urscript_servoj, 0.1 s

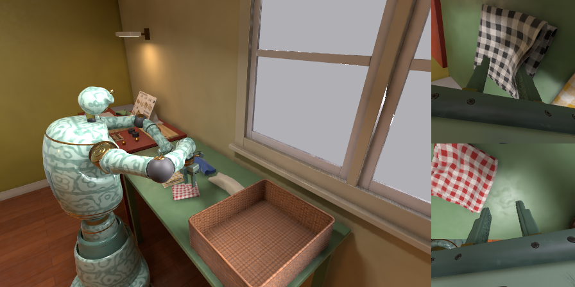R joints 130 72 -125 123 -116 94 5, 416 -342 128, 4 -1 -100, 26 -96 2, 41. L joints 98 -2 -114 82 139 -138 -44, 450 83 44, 2 67 -74, -2 -74 -67, 42. Torso joints 280. Base. Camera -77 -1208 819, 55 72 -43, 79 -61 0
servoj([2.2647, 1.2522, -2.1805, 2.1400, -2.0269, 1.6392, 0.0818]) # right
rq_move(160) # right
servoj([1.7075, -0.0429, -1.9960, 1.4324, 2.4211, -2.4066, -0.7760]) # left
rq_move(157) # left
set_torso([0.280])
set_base([0.000, 0.000, 0.0000])

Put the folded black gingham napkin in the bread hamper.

servoj([2.2642, 1.2514, -2.1806, 2.1397, -2.0269, 1.6388, 0.0824]) # right
servoj([1.7074, -0.0899, -1.9836, 1.3855, 2.4330, -2.4009, -0.7850]) # left
set_base([0.000, 0.000, 0.0001])
